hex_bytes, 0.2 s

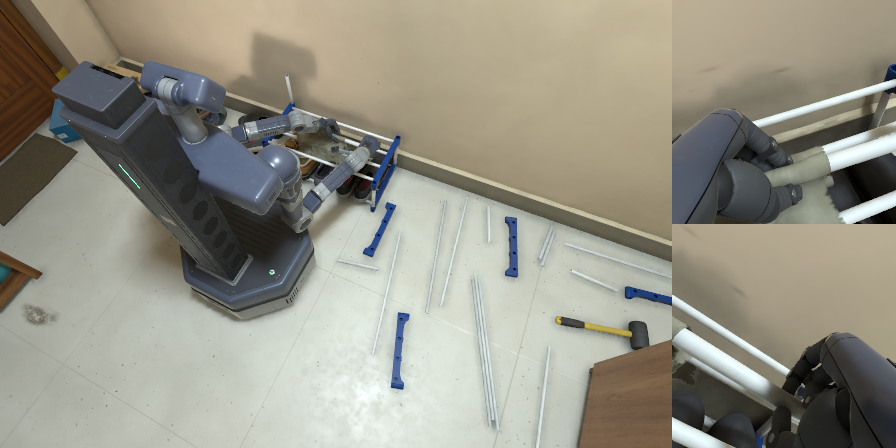R 70 1334 1087, 14 92 38, 42 -40 81, 2, tips 17 34 106, 18 58 107, 6 45 63, -10 43 56, -22 42 51. L -63 1333 1151, 45 87 -22, -44 0 -90, 0, tips 16 -37 125, 21 -56 127, 4 -48 124, -12 -47 122, -27 -49 109. Base. Camera 1586, -5 88 48, 100 5 0

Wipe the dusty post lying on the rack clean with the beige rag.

800800800800800800FFF800800800800800800800800800800800800800800800800800800800800800FFF800800800800800800800800800800800800800800800800800800
